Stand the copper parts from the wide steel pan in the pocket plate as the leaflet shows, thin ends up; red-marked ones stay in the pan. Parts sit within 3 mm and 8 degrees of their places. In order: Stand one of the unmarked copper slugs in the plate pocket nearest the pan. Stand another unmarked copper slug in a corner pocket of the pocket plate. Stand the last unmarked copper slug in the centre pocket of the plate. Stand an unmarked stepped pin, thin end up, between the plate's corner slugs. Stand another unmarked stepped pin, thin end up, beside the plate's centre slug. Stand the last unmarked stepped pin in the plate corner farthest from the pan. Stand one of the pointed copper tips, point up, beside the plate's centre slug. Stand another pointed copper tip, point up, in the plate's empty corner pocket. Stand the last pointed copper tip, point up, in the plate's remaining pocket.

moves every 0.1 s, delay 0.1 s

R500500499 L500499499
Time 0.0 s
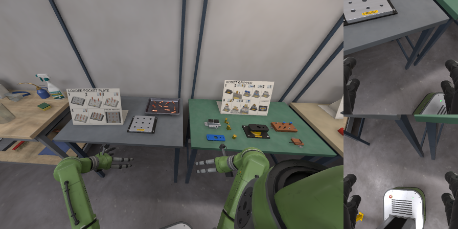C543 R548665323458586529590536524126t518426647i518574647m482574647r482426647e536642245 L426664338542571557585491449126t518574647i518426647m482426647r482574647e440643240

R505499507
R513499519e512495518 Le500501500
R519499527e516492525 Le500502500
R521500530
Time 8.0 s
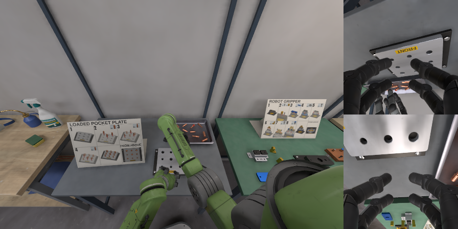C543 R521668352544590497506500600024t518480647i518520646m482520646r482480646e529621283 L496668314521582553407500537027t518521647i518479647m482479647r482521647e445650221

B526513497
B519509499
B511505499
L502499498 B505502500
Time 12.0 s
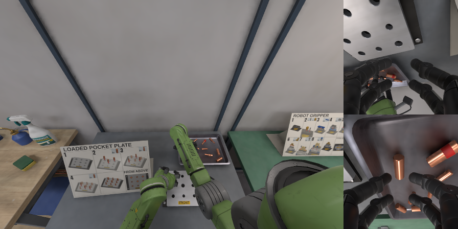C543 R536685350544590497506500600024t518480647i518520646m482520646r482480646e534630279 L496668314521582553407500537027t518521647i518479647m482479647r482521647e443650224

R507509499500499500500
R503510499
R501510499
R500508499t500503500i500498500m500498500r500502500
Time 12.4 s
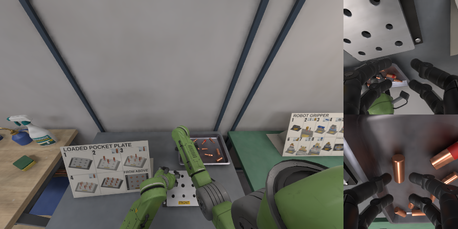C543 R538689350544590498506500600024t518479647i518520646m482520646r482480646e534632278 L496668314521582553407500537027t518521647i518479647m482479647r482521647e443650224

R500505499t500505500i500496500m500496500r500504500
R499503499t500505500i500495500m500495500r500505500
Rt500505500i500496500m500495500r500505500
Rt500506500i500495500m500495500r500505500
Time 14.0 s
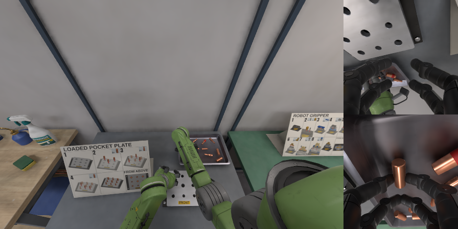C543 R538690350544590498505500600011t518485646i518513646m482505645r482495645e534632278 L496667316521582553407500537027t518521647i518479647m482479647r482521647e444650225

R500476500500501503500t500510496i500485494m500487493r500513493 L508488531500502498500
R501468503500501512500t500509497i500487495m500488495r500512495 L510484540499504496500
R504465507501502522500t500511496i500484493m500485493r500515493 L511482546499505495500
R505468515502502530500t500514494i500481491m500482490r500518490 L511481549499506494500
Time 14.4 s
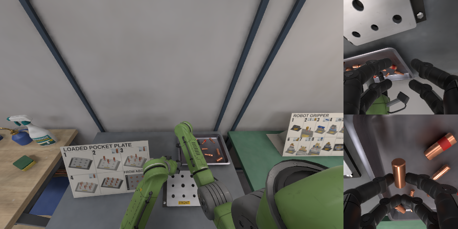C543 R538680351534594498506500600012t518485646i518513646m482506646r482495646e536629278 L500663330527582551409504541027t518521647i518479647m482479647r482521647e451649236

R504475523502502535500t501516493i500478489m500480488r500520488 L512481548499506494500
R502483530501502537500t501518492i500475488m500477487r500523487 L512481548499506493500
R501490533501503538500t500519491i500473486m500475485r500525485e523492531 L511481549499506493500e506491527
R500495535501503538500 L511482549499506493500e508479548
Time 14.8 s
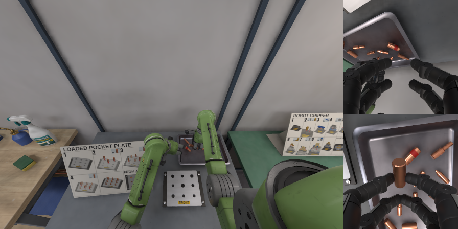C543 R537672361486599500509502600011t519485646i518513646m482505645r482495645e542623283 L505655350538580547413513548027t518521647i518479647m482479647r482521647e457644256

R499497536502502538500 L511482549498507494500e508476549
R496497536501502537500 L511482549499507494500
R493496535501502534500 L512484547500506494500
R487494529501502525500 L514490543500504495500
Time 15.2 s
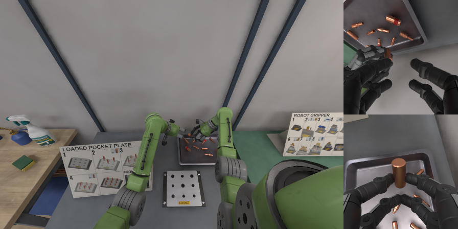C543 R535670375438579501510506599011t518485646i518513646m482505645r482495645e553620297 L511648370549577541420521556027t518521647i518479647m482479647r482521647e460634275

R483493521501502515500 L514498536500502496500
R481494511501501507500 L512505522
R484496503 L508508509
L505506501
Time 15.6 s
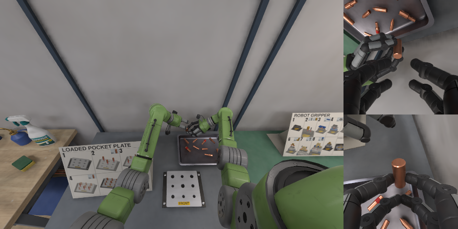C543 R528668383424565502510508599011t518485646i518513646m482505645r482495645e556617307 L516648383553575538423525558027t518521647i518479647m482479647r482521647e462624287

R497498498
hold
hold
hold
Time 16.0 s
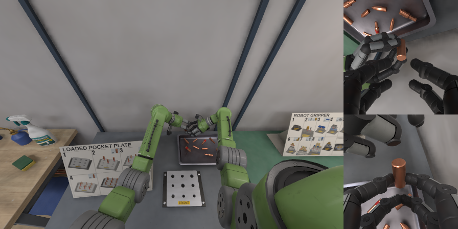C543 R527668384424565503510507599011t518485646i518513646m482505645r482495645e556617307 L517649384553575539423525558027t518521647i518479647m482479647r482521647e463624288

hold
R498498498 L498499498
hold
L498499498
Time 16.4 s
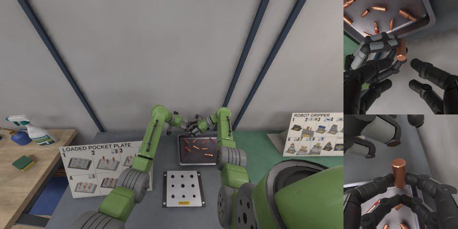C543 R527668384424565503510507599011t518485646i518513646m482505645r482495645e555617307 L517649384553575539422525558027t518521647i518479647m482479647r482521647e463624287

R499498498
hold
hold
L502503500
L504507501501500499500
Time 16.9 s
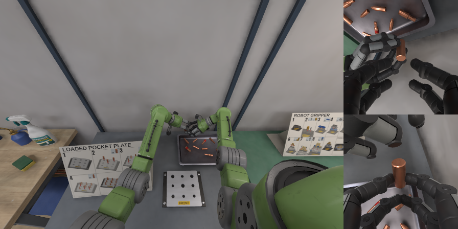C543 R527668384424565503510507599011t518485646i518513646m482505645r482495645e555617307 L517649384553575539422525558027t518521647i518479647m482479647r482521647e463624287

L507511503
L508512504502500498500
L507511504
L505509503t500497500i500503500m500503500r500497500
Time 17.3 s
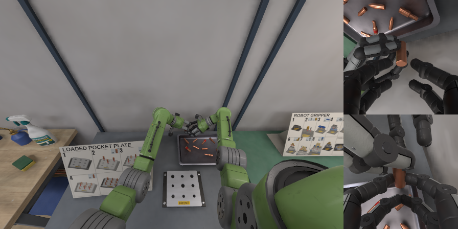C543 R527668384424565503510507599011t518485646i518513646m482505645r482495645e555617307 L520654386555573540423526558027t518521647i518479647m482479647r482521647e464624288

L504505502t500495500i500505500m500505500r500495500
L503502501t500495500i500505500m500505500r500495500
L501501499t500495500i500505500m500505500r500495500
Lt500495500i500505500m500505500r500495500
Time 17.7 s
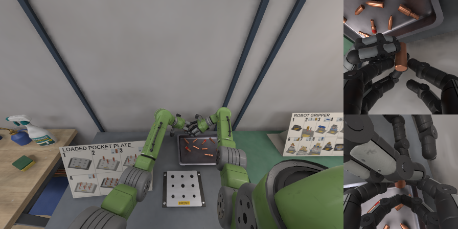C543 R527668384424565503510507599011t518485646i518513646m482505645r482495645e555617307 L522656387555573540423526558017t518516647i518483647m482483647r482517647e465623289

Lt500497500i500505500m500505500r500495500
Lt500500499i500500499m500505500r500495500
Li500500499m500505500r500495500
Lm500505500r500495500
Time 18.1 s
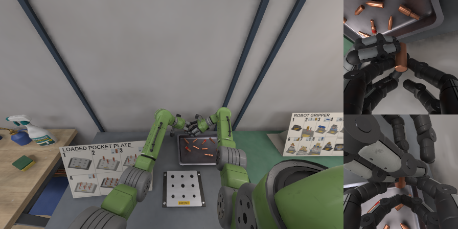C543 R527668384424565503510507599011t518485646i518513646m482505645r482495645e555617307 L522656387555573540423526558015t518516647i518484647m482489647r482511647e465623289

Lm500506500r500494500
Lt500497499i500505498m500505498r500495498
Lt500489496i500516493m500514492r500486492
Lt500482492i500526487m500523485r500477485
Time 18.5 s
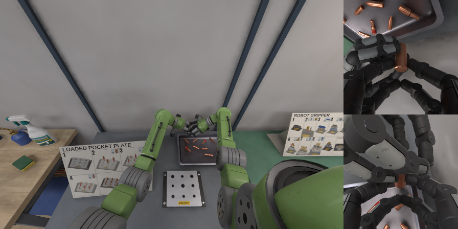C543 R527668384424565503510507599011t518485646i518513646m482505645r482495645e555617307 L522656387555573540423526558014t518515646i518485646m482494647r482506647e465623288

Lt500480491i500528486m500526484r500474484
hold
Lt500481491
hold
hold
L499498498
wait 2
Rt500510496i500486494m500487493r500513493
R500499498t500501500i500499500m500499500r500501500
Rt500499500i500501500m500501500r500499500
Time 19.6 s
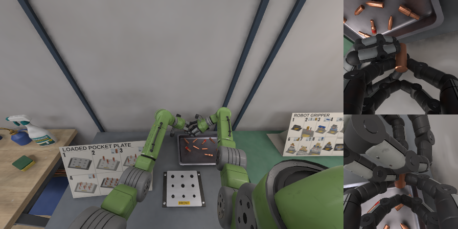C543 R527667384424565503510507599012t518485646i518513646m482505645r482495645e555617307 L522656387555573540423525558011t518514646i518487646m482495645r482505645e465623288

Rt500499500i500501500m500501500r500499500
Rt500498499i500502499m500501499r500498499
R500498499t500498500i500502500m500502500 L498498498
R504494499t500493500i500508500m500512500r500488500 L493498499
R511490498i500506501m500513501r500487501 L488498497
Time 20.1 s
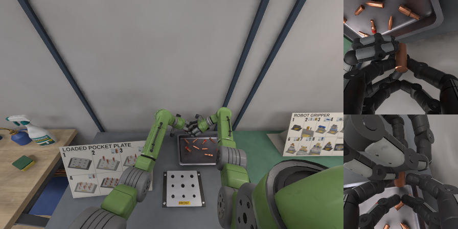C543 R527667384424565503510507599018t518481646i518516646m482508645r482492645e555617307 L522656387555573540423525558011t518514646i518487646m482495645r482505645e465623288

R524489493501500498500t500496500m500511501 L484498485
R535490489501500495500t500504500i500497500m500499501r500501501 L485499471500500501500
R542495484501499489500i500495500r500504500 L494502457501499504500
R543500481501497483500t500505500r500504500 L505503449501499505500
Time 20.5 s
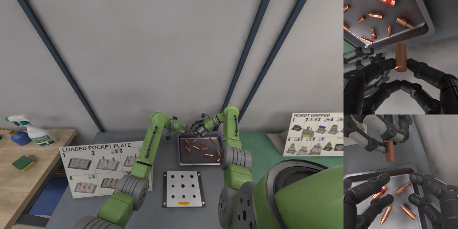C543 R538664381427568504511506599025t518479647i518520646m482518647r482482646e559615305 L516656380554574541422524558011t518514646i518487646m482495645r482505645e462628283

R543505479501496478500t500505500i500496500r500502500 L512505446501498506500
R542508480502496476500t500501500i500499500m500498500 L514505446502498507500
R540509480501496475500t500506498i500491497m500490496r500509497 L514506447502499508500
R540509480501496475500t500502500i500499500m500499500r500501500 L513506446501499507500
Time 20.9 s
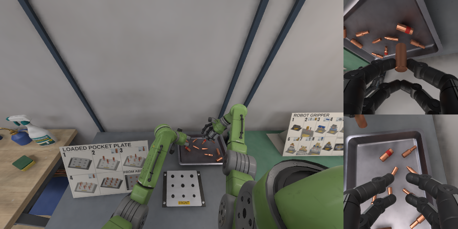C543 R557667374450587503507501600016t518483646i518515646m482514647r482485646e560615301 L520659359546577545419515557011t518514646i518487646m482495645r482505645e462638267

R539508481501496475500t500505499i500493498m500494498r500506498 L514505446501498507500
R539510480500495475500t500499501i500503502m500505502r500496502 L514506446501498507500
R537511480499495477500i500503501 L514509447501499507500
R535514482499496480500 L513513449501499507500
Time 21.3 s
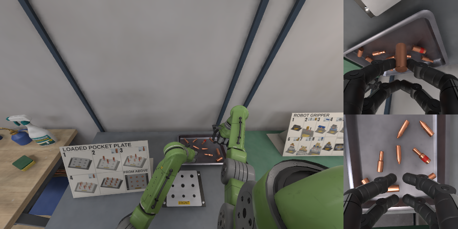C543 R574671366482598501501499600009t518487646i518512646m482511646r482488646e558620295 L525661338537580547417506555011t518514646i518487646m482495645r482505645e462644253

R527518486500497485500 L510520459500499505500
R518521490500498491500 L507525472500499503500
R508518495 L503527485
R502513498e500511499 L501524493e496502495
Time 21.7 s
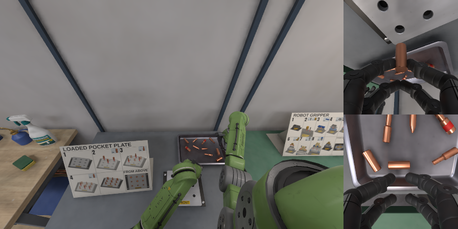C543 R585679361499600500497500600013t518485646i518515646m482514647r482485647e556626291 L529670323531582549416500554011t518514646i518487646m482495645r482505645e460647243

R500507499 L500516498
R499502499 L499510499
Lt500480490i500526487
L499501498
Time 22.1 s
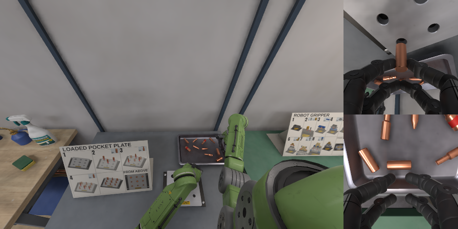C543 R585682361499600500497500600013t518485646i518515646m482514647r482485647e556629290 L529677323531582548416500554011t518514646i518487646m482495645r482505645e458647240

hold
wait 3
L500499499
L500499500
hold
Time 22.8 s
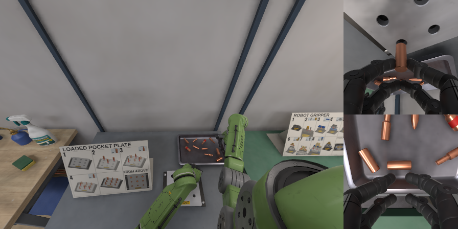C543 R585682361499600500497500600013t518485646i518515646m482514647r482485647e556629290 L529677323531582548416500554011t518514646i518486646m482495645r482505645e458648240

L499499499
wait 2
R495502499 L499501499
R489505498 L499503499500500501500
R484511498500501499500 L499504499
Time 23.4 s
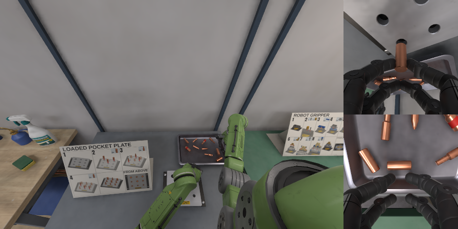C543 R585682361499600500497500600013t518485646i518515646m482514647r482485647e556629290 L529677323531582548416500554011t518514646i518486646m482495645r482505645e458648240

R482514498 L499503499
R487516498 L499503499
R494515499 L499504499
R499511499 L500504498
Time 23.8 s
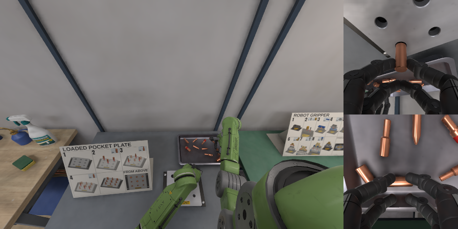C543 R579688361500600500498500600013t518485646i518515646m482514647r482485647e553632288 L529679323530582548416499554011t518514646i518486646m482495645r482505645e458648240

R500507499 L500504498
R497503499 L500504499
R492500499 L499504499
R491498500 L499503499
